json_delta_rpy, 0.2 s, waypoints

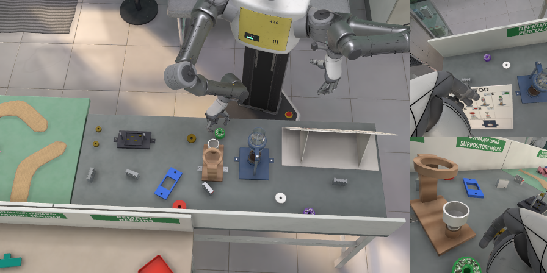R 439 -98 856, 22 23 -95, 73 -68 0, 38, tips 13 13 128, 16 88 129, 7 47 80, -11 43 72. L 339 260 1293, -26 -42 -87, -67 -57 48, 104, tips 9 10 133, 25 -112 135, 6 -113 135, -11 -113 131. Base. Camera 1432 208 2812, -42 -16 -89, -31 95 -2

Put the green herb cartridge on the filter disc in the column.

{"right": {"position": {"x": 0.7, "y": 0.5, "z": -3.6}, "grip": 0.36, "thumb": {"thumb_x": 0.3, "thumb_y": 0.2, "thumb_z": 0.1}, "middle": {"middle_x": 0.0, "middle_y": 0.0, "middle_z": 0.1}, "ring": {"ring_x": 0.0, "ring_y": 0.0, "ring_z": 0.1}}, "left": {"position": {"x": 0.1, "y": 0.3, "z": 0.0}, "thumb": {"thumb_x": 0.0, "thumb_y": -0.1, "thumb_z": 0.0}, "index": {"index_x": 0.0, "index_y": -0.1, "index_z": 0.0}, "middle": {"middle_x": 0.0, "middle_y": 0.1, "middle_z": 0.0}}}
